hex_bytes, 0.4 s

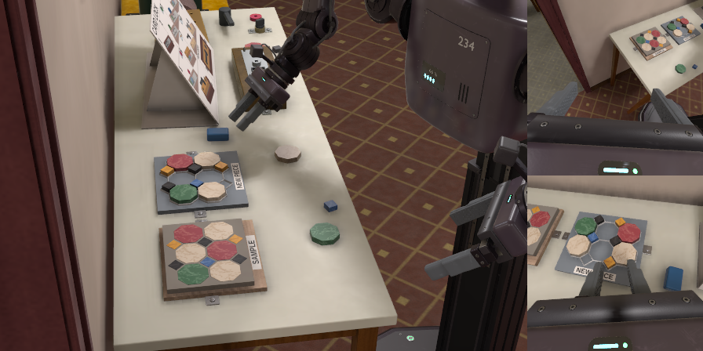R -53 949 1586, -67 68 -31, -42 0 91, 35. L 242 671 816, -66 68 32, 43 -1 90, 110. Base. Camera 1920, 0 57 82, 100 0 0

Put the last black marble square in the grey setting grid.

7F07C67368027F97E0AE37FC7FC7FF800800800000800800800
